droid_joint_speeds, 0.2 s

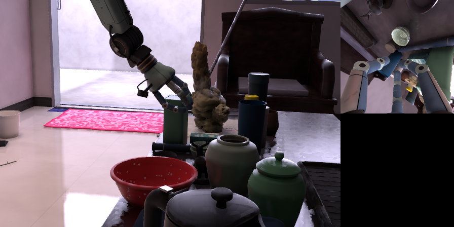R joints -73 68 81 54 -26 -156, 199 683 161, 41 55 -73, -90 35 -24, 26, tips 0 -28 147, 9 6 147, -20 12 147. Torso joints 163. Camera 1112 -51 408, -78 58 -22, 59 81 3

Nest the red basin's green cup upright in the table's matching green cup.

[0.00, -0.02, 0.03, -0.01, 0.00, 0.01, 0.81, 0.000, 0.000, 0.000, 0.000, 0.000, 0.000, 0.000, 0.000, 0.000, 0.000]
